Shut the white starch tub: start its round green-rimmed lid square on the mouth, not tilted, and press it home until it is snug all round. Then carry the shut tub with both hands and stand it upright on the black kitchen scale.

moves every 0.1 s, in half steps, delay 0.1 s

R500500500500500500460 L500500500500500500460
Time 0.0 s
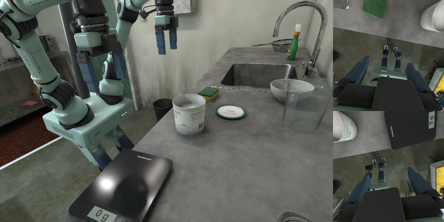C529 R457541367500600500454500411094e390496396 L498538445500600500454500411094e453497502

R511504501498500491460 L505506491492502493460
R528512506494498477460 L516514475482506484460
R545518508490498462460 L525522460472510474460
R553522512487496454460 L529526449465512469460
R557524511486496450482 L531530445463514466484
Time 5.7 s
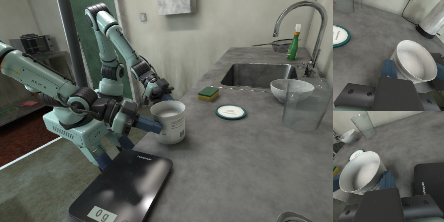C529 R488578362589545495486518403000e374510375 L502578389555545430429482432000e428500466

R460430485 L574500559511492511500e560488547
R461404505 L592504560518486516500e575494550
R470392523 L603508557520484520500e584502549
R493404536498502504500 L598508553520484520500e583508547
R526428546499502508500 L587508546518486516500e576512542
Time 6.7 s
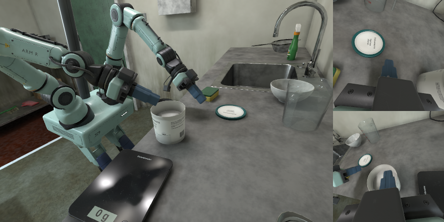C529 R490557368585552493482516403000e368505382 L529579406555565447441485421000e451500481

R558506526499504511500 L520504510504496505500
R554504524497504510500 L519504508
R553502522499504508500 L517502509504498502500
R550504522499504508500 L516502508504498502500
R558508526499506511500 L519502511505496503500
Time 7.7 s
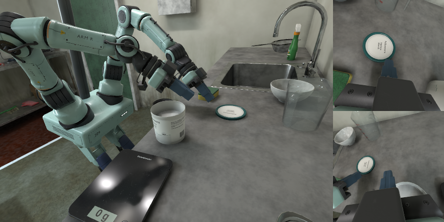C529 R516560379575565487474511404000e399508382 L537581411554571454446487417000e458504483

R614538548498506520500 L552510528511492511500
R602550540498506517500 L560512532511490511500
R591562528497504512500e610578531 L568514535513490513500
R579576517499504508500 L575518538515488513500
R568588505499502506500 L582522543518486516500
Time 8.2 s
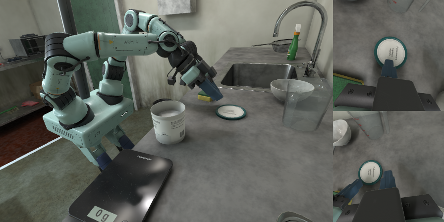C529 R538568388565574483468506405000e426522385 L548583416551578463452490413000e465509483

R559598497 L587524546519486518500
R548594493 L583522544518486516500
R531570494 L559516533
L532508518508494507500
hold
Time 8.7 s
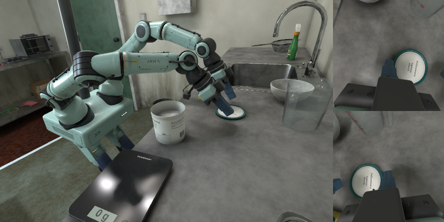C529 R549585388562576482467505406000e438535389 L563587424545586476460495408000e476521479

hold
hold
hold
R502512503 L499512496
R505522506 L498524491
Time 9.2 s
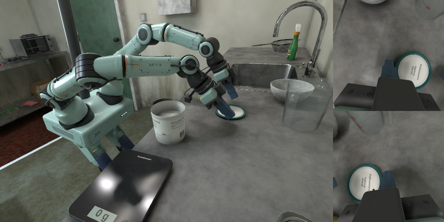C529 R549587387563576482467505406000e438536389 L565587425544587478462496408000e477523478

R505530509 L497532490
R506530511 L499532488
R506522511 L497522490
R504512512 L496512488
R504506512 L495504487
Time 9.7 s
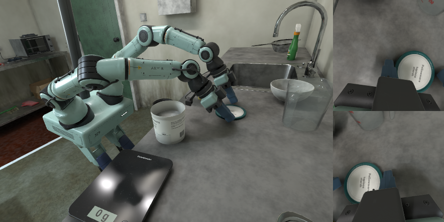C529 R550591389563576482467505406000e440538389 L564592423544587478462496408000e477525477

R504500512 L496500488
R503490508 L497488492
R498472504 L495472494
R482438496 L480438490499502498500
R463404491500502500500e460448485 L461406482
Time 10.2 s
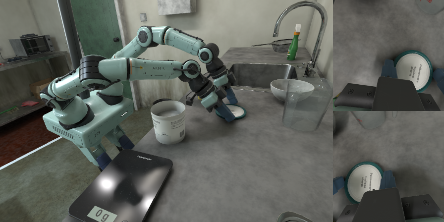C529 R551591390563576482467505406000e440538390 L564591422544587478462496408000e477525476

R445378485500504500500e444432480 L444380478498504501500
R434368483 L436368474498506501500
R428370480502504499500 L431370470
R423382476502504499500 L426380467498506501500
R409408465502506499500 L411408455498508501500
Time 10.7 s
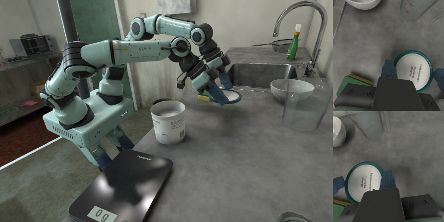C529 R542570387562576480465504406000e431526387 L555571418544587477460496409000e470515478

R393438454500508500500 L397438443498510501500
R376468442501510502500 L385468430498512501500
R367486437501510502500e370432483 L377486424498512501500
R361498433503510500500e365434494 L372496420498514501500
R360502432503510500500 L369500420498514501500
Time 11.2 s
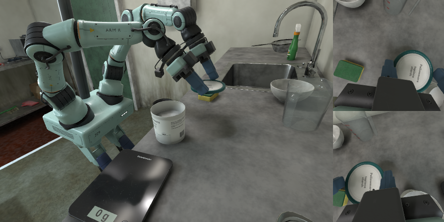C529 R522558378561575477460504408000e411512383 L537559408542587474455496411000e461507478

R360504432502510499500 L367504418498514501500
R364508434500510500500 L372506420498512501500
R380516441500510500500 L387516431498510501500
R403526454 L407524443498508501500
R437524471 L438524462
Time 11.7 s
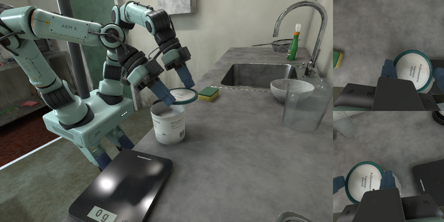C529 R496559365560575473454505411000e388500389 L513559394540587470448495415000e451503475

L466518479
hold
hold
hold
hold
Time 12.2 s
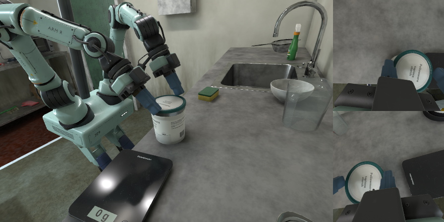C529 R488562361559575472453505412000e383496395 L505563389539587470446495416000e448502473

R503510500505500503500 L501508494502500506500
R507518499508500507500 L502516493505500509500
R507520499509500508500 L503518495
R506516501 L502516496
R499510506 L497510500
R495504509 L492504503
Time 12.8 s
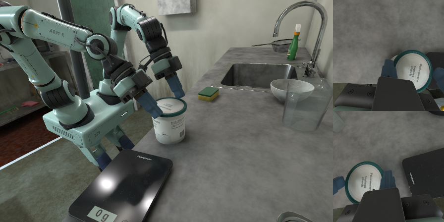C529 R488565360556579475452506412000e385498391 L506565389536589472446495416000e450504471

R495504509499500498500 L491504502
R498506507498500494500 L493504501498502497500
L496508498496502495500
R501508504498500494500
L498506497
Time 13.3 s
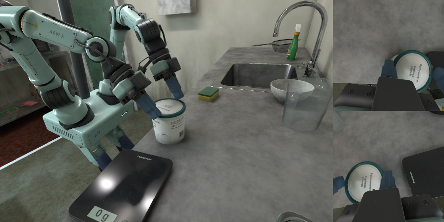C529 R487566361558577474452506412000e384498393 L505566390537588471446495416000e449503472

hold
hold
hold
hold
R498500497 L502500503
R495498491500498497500 L505498509496500498500
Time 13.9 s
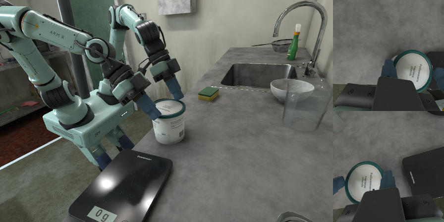C529 R487566361558577473452506412000e384497393 L505567390538588470446495416000e449503472

R496480495503492490500 L507478505487504493500
R502464503505484483500 L504460499473508485500
R514462525507478477500 L488458479462512481500
R525474541507476474500 L473474465458514479500
R527498545506480478500 L466500460465512482500
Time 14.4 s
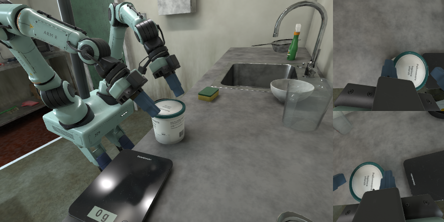C529 R487563361565573479458511410000e382496396 L506562389542582460443490419000e448500478

R523516536505486483500 L470518465473510485500
R514528522503492490500 L478530479484506492500
R507534512 L487534490
R502534506 L496532498
R497538502 L500536503
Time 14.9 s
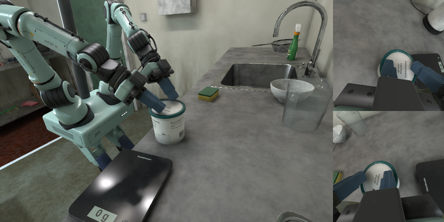C529 R491563367574565487469517407000e382496396 L500564383546569444436481425000e443497479

L504536502
R493534498 L504534502
R493522495 L506520501
R493506495 L507506499
R495492494 L508492501
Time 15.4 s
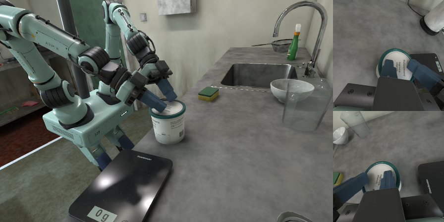C529 R492564369577563486469517406000e382496395 L500564383546567442436480426000e442497479

R496482495 L507482499
R498480497 L504478499
hold
hold
L500498500
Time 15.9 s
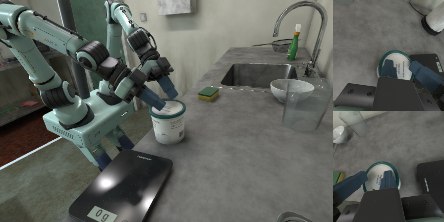C529 R491562368574566487469517407000e382495397 L501562383546569444437481425000e443497480

hold
hold
R490500487499498496500 L505500516497500492500e494494512
R482502474498498491500 L509502531493498488500
R474504460496496488500 L515504545491498482500
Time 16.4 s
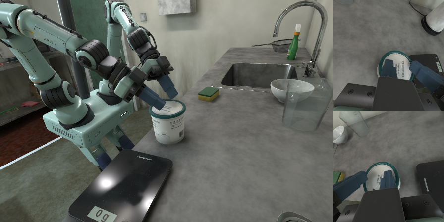C529 R491561368574566488469518407000e382495397 L501561384546569444437481425000e443497481

R474508460495496487500 L515512545489498483500
R476516463492496486500 L511524540489500483500
R480526468492496486500 L510536535490500485500
R486538475493498488500 L505542526490500485500e364524398
R490552485496498488500 L504546518492498486500e365546377
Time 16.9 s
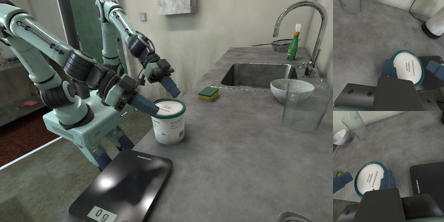C529 R487563361580559488473517405000e380495398 L503565391553560440435483426000e432494480

R498562494496498488500 L503550508490498485500e382568372
R504568505495498491500 L502554496492498486500e408578382
R510566513495498494500 L498556484493498488500e431578399
R513550520 L493544478
R512530521 L487530477
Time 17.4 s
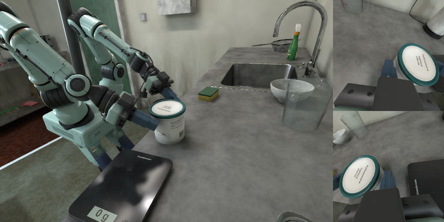C529 R486574360584553488476516404000e382498391 L503575392559552438434485426000e411505457

R510514520 L491514482
R507504515 L492506486
R506492511 L494492489
R503482508500500500500 L495480494
R505460506 L495460494
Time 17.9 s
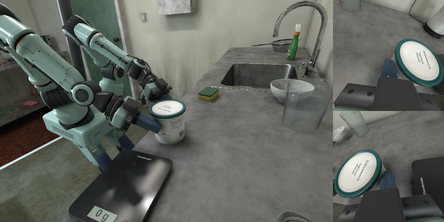C529 R488578363584552487475515404000e384499389 L502578389560550438435486426000e408510452

R502442506 L495442494
R502444506 L496446495
L496462495
R504480505 L496480495
hold
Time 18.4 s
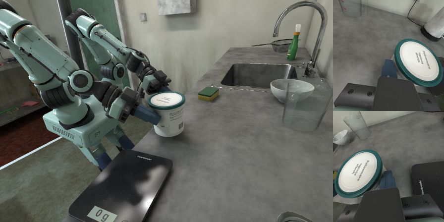C529 R488570363584553486475515404000e382496394 L502570389560550438435486425000e410504459

hold
hold
R486488475499502498500 L480490462497508500500
R466482443500506497500 L466482427496516501500e514500499
R445480414500514497500 L453480392494528502500e534500498
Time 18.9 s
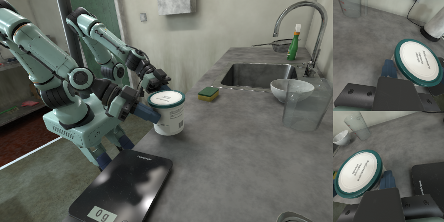C529 R488569363584553486475515404000e381496395 L502569389560550438435486425000e411503460

R432486401502522499500 L448484375495540504500e559500497
R427492400502530499500 L449492367495548504500e579506494
R425494398502536499500 L450494364495554504500
R424496400502538499500 L447496361492556503500
R424498400502540499500 L444496361492556503500e592538471
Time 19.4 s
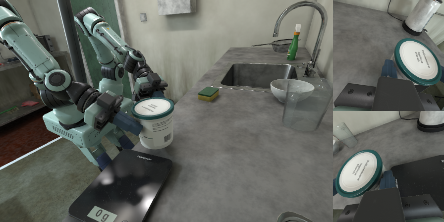C529 R475567344581552474460516410000e379495398 L494568368544550425420483442000e421504459

R428502404500538497500 L445496365492554503500e574554455
R434508409500534497500 L449504373494550505500e554566442
R447518422500526497500 L455516393497540505500e538568442
R459528438 L459528415498530504500
R476530460502508499500 L471530447
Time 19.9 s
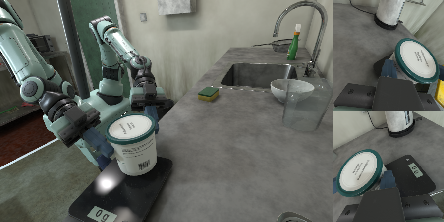C529 R461568326573552455440517422000e378495398 L485568343516548414406480471000e435514451

R490528480 L479528470
R498520494 L487518487
R504514502 L492512493
hold
hold
